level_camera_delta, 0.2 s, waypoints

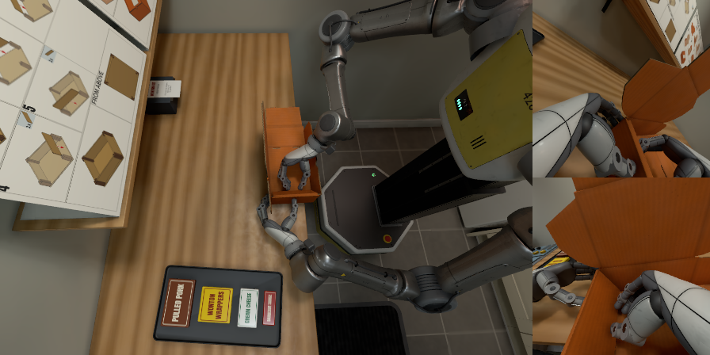R 115 778 256, 4 73 -68, -97 18 14, 23, tips 15 31 134, 25 70 135, 6 70 135, -11 72 132. L 66 748 196, 20 27 94, 97 -20 -15, 68, tips 12 -10 134, 24 -93 135, 7 -95 135, -12 -94 131. Base. Camera 814, 3 94 34, 100 -3 0

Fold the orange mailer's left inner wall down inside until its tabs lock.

R499496506515494498505t499497500i500502500m500501500r499509501 L499500502499502503494t499498500i500503500m500505501r500507500 B500500500
